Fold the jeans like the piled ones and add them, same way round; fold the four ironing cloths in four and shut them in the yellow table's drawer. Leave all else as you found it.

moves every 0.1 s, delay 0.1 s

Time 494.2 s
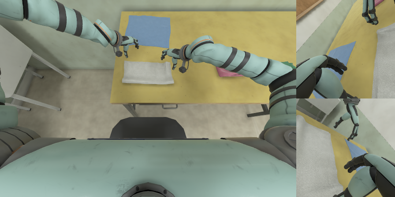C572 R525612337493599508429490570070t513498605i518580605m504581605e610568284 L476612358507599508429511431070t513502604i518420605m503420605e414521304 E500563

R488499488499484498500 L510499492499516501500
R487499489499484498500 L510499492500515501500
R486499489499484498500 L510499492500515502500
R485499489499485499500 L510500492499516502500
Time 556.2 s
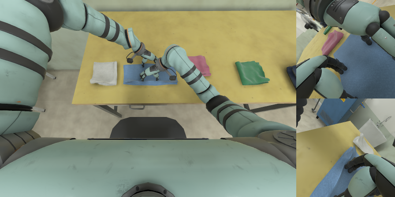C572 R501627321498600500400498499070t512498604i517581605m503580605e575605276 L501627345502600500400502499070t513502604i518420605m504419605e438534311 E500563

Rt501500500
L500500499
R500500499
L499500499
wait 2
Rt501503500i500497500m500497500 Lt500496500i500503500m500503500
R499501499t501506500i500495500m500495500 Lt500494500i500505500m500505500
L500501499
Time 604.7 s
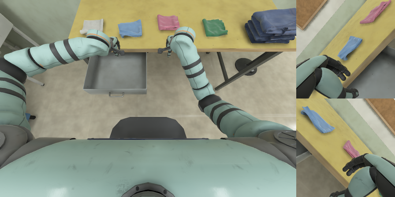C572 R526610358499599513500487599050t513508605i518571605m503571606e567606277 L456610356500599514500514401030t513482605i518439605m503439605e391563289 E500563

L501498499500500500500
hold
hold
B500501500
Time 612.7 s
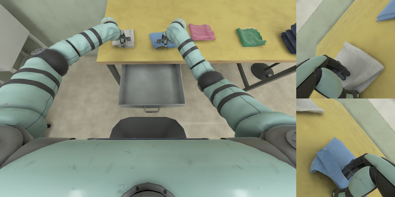C572 R525627387499600504489495599030t512516605i518559605m504559605e561589295 L457627389500600505500505400033t513485605i518439606m503439605e417569302 E500563

R501501501t500506500i500495500m500496501 L500500501t500495500i500506500m500505500
R501501501t500506500i500494500m500495500 L501500501t500495499i500507499m500505500
R501501500t500506500i500494500m500495500 L501501501t500495499i500507499m500505500
R501501500t500506500i500494500m500495500 L500501501t500495500i500507500m500505500
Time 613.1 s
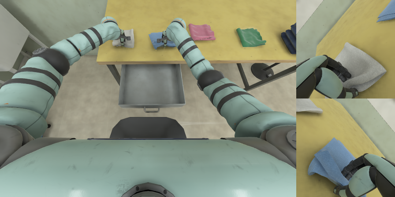C572 R525627388499600505489495599019t513522605i518554606m504554605e561588296 L457627390500600505500505400022t513480604i518445606m503444605e418569303 E500563

R501501501t500506500i500493500m500495500 L500501501m500505500
Rt500506500i500493500m500495500 L500501501t500496500i500506500m500505500
R501502500t500507500i500492500m500495500 Lt500495500i500507499m500505500
R501502501499500500500t500507499i500495499m500494500 L500501500t499494500i500508499m500505500
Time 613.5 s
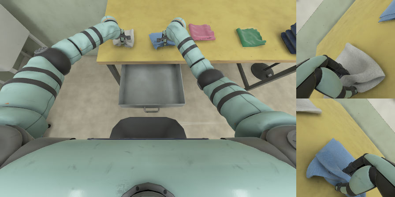C572 R524627389499600505489495599009t513527605i518549607m504548606e560587297 L457627391500600505500505400015t513477605i518450606m503449605e419569303 E500563

R501502501t500509499i500497499m500494500 L500501501m500505500
R501502501t500504498m500493499 L500501502t499493500i500507499m500506500
Rt501510497i499493498m500497498 Lt500497499i500506499m500506500
R501502500t502524491i498484494m500493496 Li500506499m501506500
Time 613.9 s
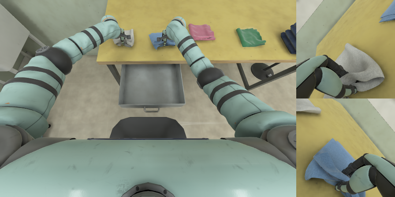C572 R524627390499600504489496599006t513527606i518547606m504545606e560586298 L457627392500600505500505400007t513475606i518457606m503454606e420569304 E500563

Rt504535483i497477489m501490493 Lt500493499i500501500m501502499
Rt504538479i498476487m501488493 Lt501481495i499507497m501505497
Lt502468488i498514493m501508495
R500501499 Lt504460480i497522488m501513493
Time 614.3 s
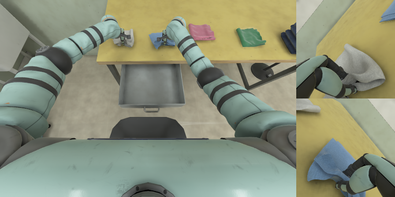C572 R525627390499600504489496599000t514530605i518542605m504544605e559586298 L457627392499600505500505400004t513474606i518460605m504456605e420568304 E500563

hold
Rm502489494 Li497522487
Rt504536480 Lt505461479
Li497522487
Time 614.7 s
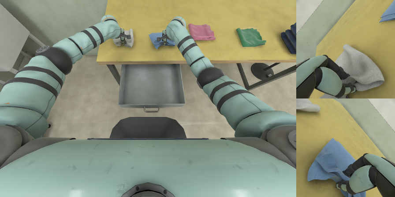C572 R524627390499600504489496599000t513531605i518542605m501543605e559586298 L457627392500600505500505400000t513473606i518460605m502460604e420568304 E500563

Lt505461479m502510495
hold
hold
hold
Lm500510494
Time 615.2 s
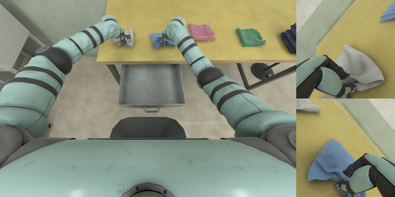C572 R524627390499600504489496599000t513531605i518542605m501543605e559586298 L457627392500600505500505400000t513473605i518460605m504460604e420568304 E500563

R500500499 L500500499
R500494499502501500500 L500494499502500500500
R500488499505502500500 L500488498504500499500
R501483498506502500500 L500483497506500499500
R501480496507502501500 L500480496507500500500
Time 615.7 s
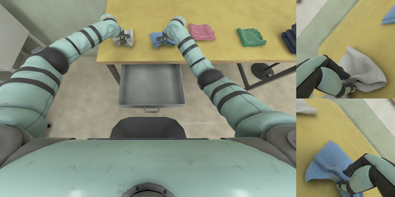C572 R524624389499600509490491599000t513531605i518542605m501543605e560587296 L457624391500600509501509400000t513473605i518460605m504460604e418568302 E500563

R501480495508502501500 L500480496508499500500
R500481496509502501500 L502481496509500500500
R500483496509502501500 L502483496509500500500
R500485496508501500500 L501485496508500500500
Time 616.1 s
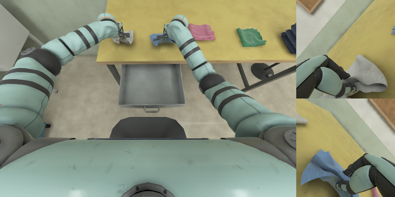C572 R524616389498598521494479597000t513531605i518542605m501543605e563591294 L457615391500598521501521402000t513473605i518460605m504460604e412567301 E500563

R500488496507500500500 L501488496507500500500
R501490496506500500500 L501490497506500500500
L501494498
R500498499
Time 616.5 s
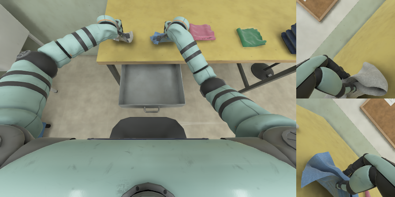C572 R525611388498595531494469595000t513531605i518542605m501543605e566594291 L458611390500595531501531405000t513472605i518459605m504460604e408568299 E500563

hold
hold
hold
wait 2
R501492497502501501500 L500492496502500500500
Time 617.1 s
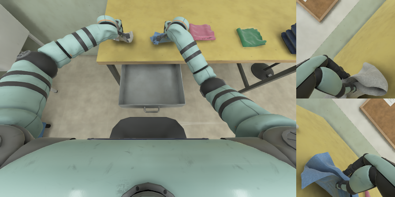C572 R525611388498595531494469595000t513531605i518542605m501543605e565594291 L458611390500595531501531405000t513472605i518459605m504460604e408568299 E500563

R501486495504501501500 L500486493504500500500
R502483493504501500500 L501483491504500500500e493496498
R502483492504502500500 L502482490504500500500e493495498
R501482491505502500500 L503483489505500500500e494498497
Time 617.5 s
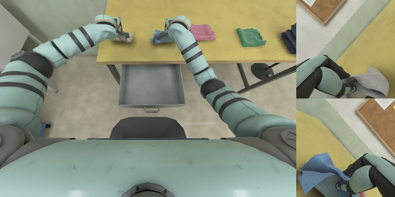C572 R525606386498594535496465593000t513531605i518542605m501543605e566595290 L458605388500594535501535406000t513472605i518459605m504460604e406567297 E500563

R501483490504501500500 L504483487504500500500
R502485487503501500500 L506484485503500500500
R502486485502501500500 L507486483
R502487484501501500500 L508487482501500501500
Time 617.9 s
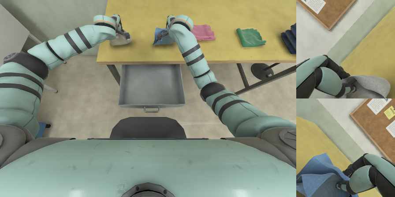C572 R526599382499591541498459591000t513531605i518542605m501543605e567597287 L460599382500591541501541409000t513472605i518459605m504460604e402567296 E500563

R502488483501501500500 L510488481501500500500
R502489482e503505495 L513490480
R502491481 L514491480
R502492481501501500500 L515492480501500500500
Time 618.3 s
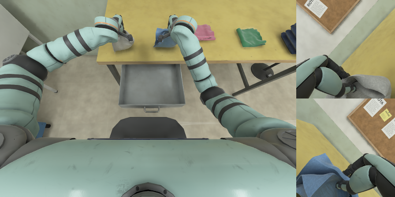C572 R526595374499591542499458591000t513531605i518542605m501543605e568600284 L465595374500591542501542409000t513472605i518459605m504460604e401568295 E500563

R501494480 L514493479e504502501
R501496479 L513496478
R501497478 L513497477
R501498478 L513499477
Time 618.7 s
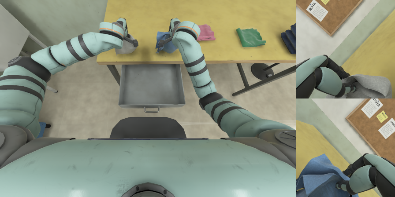C572 R527593366500590543500457590000t513531605i518542605m501543605e568604280 L471593365500591542501542409000t513472605i518459605m504460604e402570295 E500563

R501500478 L512500478
R501502478 L511501478
R501502477e503508488 L511501477e506508500
R501502477 L511502477
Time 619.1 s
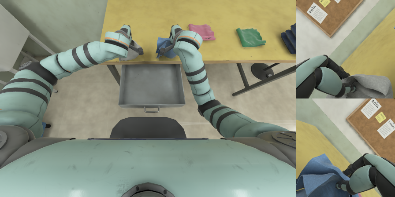C572 R527594356500590543500457590000t513531605i518542605m501543605e567608273 L476593356500591542501542409000t513472605i518459605m504460604e405574294 E500563

R501503478 L510504478
R501505479 L508506479
R501508480 L506507480
R500511484 L503511484
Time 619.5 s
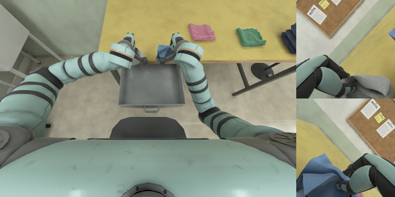C572 R528596347500590543500457590000t513531605i518542605m501543605e568612266 L480596346500591542501542409000t513472605i518459605m504460604e407579293 E500563

R500514489 L501515488e499506495
R500516492 L500516492
R500517494 L500516495
R500516496 L500516495
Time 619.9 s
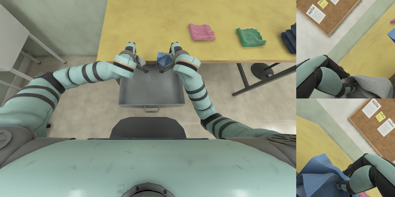C572 R528603342500590543500457590000t513531605i518542605m501543605e571615260 L480603342500591542501542409000t513472605i518459605m504460604e407583290 E500563

R500513496 L500513496
R501507497 L500507498
hold
hold
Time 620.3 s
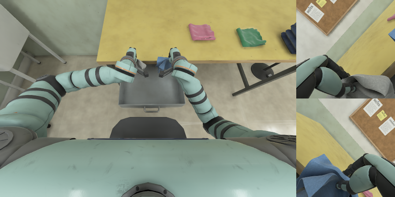C572 R528608341500591542500458591000t513531605i518542605m501543605e574615256 L480608341500591542501542409000t513472605i518459605m504460604e407586288 E500563

hold
hold
hold
hold
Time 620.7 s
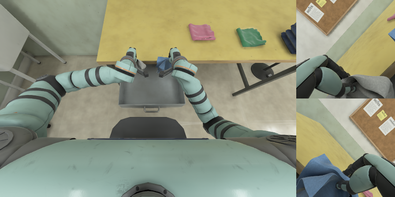C572 R528608341500591542500458591000t513531605i518542605m501543605e574615256 L480608341500591542501542409000t513472605i518459605m504460604e407586288 E500563

hold
hold
hold
hold
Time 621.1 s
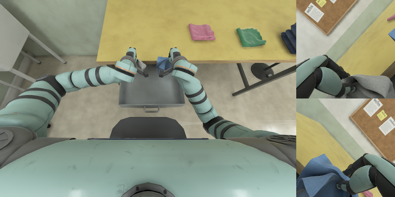C572 R528608341500591542500458591000t513531605i518542605m501543605e574615256 L480608341500591542501542409000t513472605i518459605m504460604e407586288 E500563

hold
hold
hold
hold
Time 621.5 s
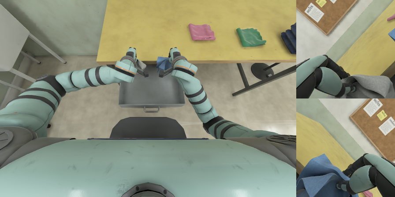C572 R528608341500591542500458591000t513531605i518542605m501543605e574615256 L480608341500591542501542409000t513472605i518459605m504460604e407586288 E500563

hold
hold
hold
hold
